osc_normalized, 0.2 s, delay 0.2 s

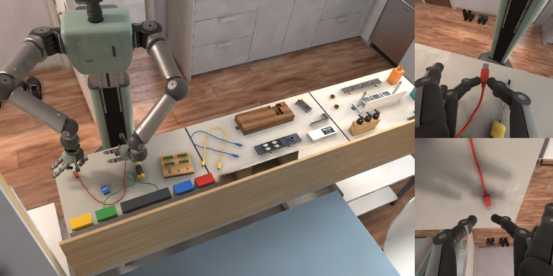R 477 -176 65, -15 -9 -99, 30 -95 4, 26, tips 0 -22 145, 23 103 129, 0 21 147, -23 98 133. L 418 45 66, -65 -33 -69, -42 91 -3, 9, tips 0 14 144, 23 -79 145, 0 -12 146, -23 -79 145. Base. Camera 1575 117 1558, -61 19 -77, 20 98 7

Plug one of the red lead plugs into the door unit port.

[0.028, -0.011, -0.050, 0.000, 0.000, 0.000, 0.60, 0.000, 0.000, 0.000, 0.000, 0.000, 0.000, 0.000, 0.000, 0.000, 0.000, 0.000, 0.000, -0.003, -0.024, -0.032, 0.000, 0.000, 0.000, 1.00, 0.000, 0.034, 0.022, 0.000, 0.008, 0.004, 0.000, -0.047, 0.044, 0.000, 0.000, 0.000, 0.000, 0.000, 0.000]
